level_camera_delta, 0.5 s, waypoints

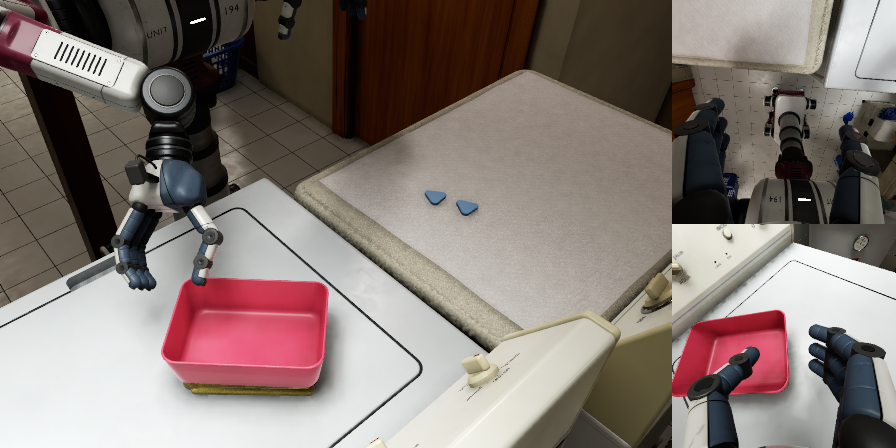R -208 562 519, 6 63 -78, -99 13 4, 57, tips 0 -38 145, 23 36 146, 0 37 146, -23 37 146. L -24 418 976, 0 100 0, -75 0 -66, 126, tips 0 76 145, 23 -74 147, 0 -74 147, -23 -74 147. Camera 1738, 0 67 74, 100 -1 0

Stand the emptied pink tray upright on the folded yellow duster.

R489434567500500500502t500499500i500501500m500500500r500501500 L500500500
